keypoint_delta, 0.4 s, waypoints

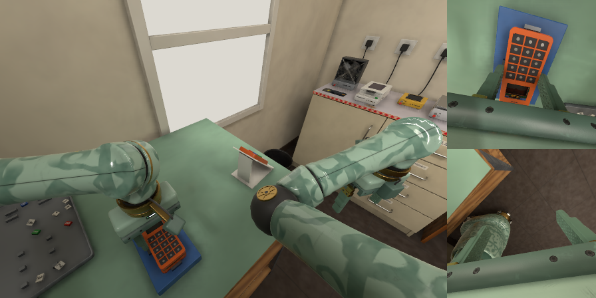R 354 413 279, 0 100 0, 97 0 23, 110. L -144 400 190, 0 100 0, -75 0 -66, 57. Base. Camera 461, 0 63 77, 100 0 0

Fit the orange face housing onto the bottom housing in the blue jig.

R500500500 L499508500508501507493501494 B500500500
